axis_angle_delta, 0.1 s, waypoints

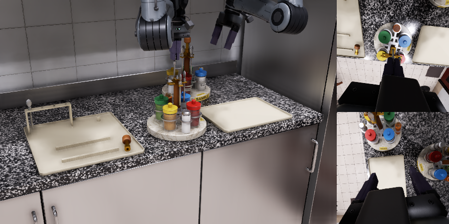R 269 -165 1147, -3 37 -93, 100 9 0, 80. L 238 59 1129, 0 2 -100, -8 -100 -2, 5. Base. Camera -1056 720 1522, 83 -41 -39, -44 -90 1

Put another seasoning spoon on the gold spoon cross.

right position: 0.0 0.0 0.0
left position: 0.1 -0.1 -2.8; rotation: -0.98 -0.18 0.06 0.8; gripper: 0.0
base: 0.0 0.0 0.0
